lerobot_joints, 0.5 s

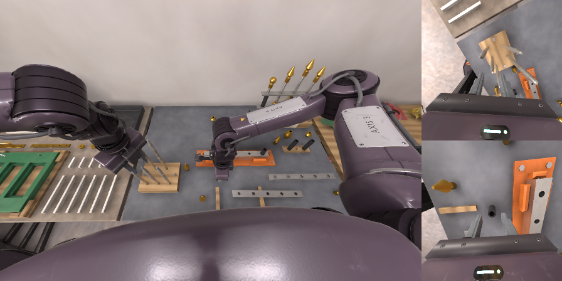R joints 89 26 -114 116 -68 -12 95, 341 -72 916, 0 0 -100, 99 -10 0, 43. L joints 141 52 -130 139 -70 21 -135, 332 201 1104, 0 0 -100, 81 -59 0, 34. Torso joints 821. Base. Camera 125 -7 1519, 55 -6 -83, -11 -99 0
{"right_j1.pos": 89.1, "right_j2.pos": 25.7, "right_j3.pos": -114.5, "right_j4.pos": 116.5, "right_j5.pos": -67.5, "right_j6.pos": -11.7, "right_j7.pos": 94.5, "right_grip.pos": 39, "left_j1.pos": 141.2, "left_j2.pos": 51.6, "left_j3.pos": -129.6, "left_j4.pos": 139.4, "left_j5.pos": -70.0, "left_j6.pos": 21.4, "left_j7.pos": -135.2, "left_grip.pos": 31, "t1.pos": 820.9, "forward.pos": 0.0, "left.pos": 0.0, "turn_left.pos": 0.0}

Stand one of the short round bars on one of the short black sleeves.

{"right_j1.pos": 85.0, "right_j2.pos": 23.3, "right_j3.pos": -117.9, "right_j4.pos": 111.0, "right_j5.pos": -63.1, "right_j6.pos": -14.7, "right_j7.pos": 91.2, "right_grip.pos": 2, "left_j1.pos": 141.0, "left_j2.pos": 51.6, "left_j3.pos": -129.7, "left_j4.pos": 139.5, "left_j5.pos": -69.9, "left_j6.pos": 21.2, "left_j7.pos": -135.2, "left_grip.pos": 31, "t1.pos": 822.1, "forward.pos": 0.0, "left.pos": 0.0, "turn_left.pos": 0.0}
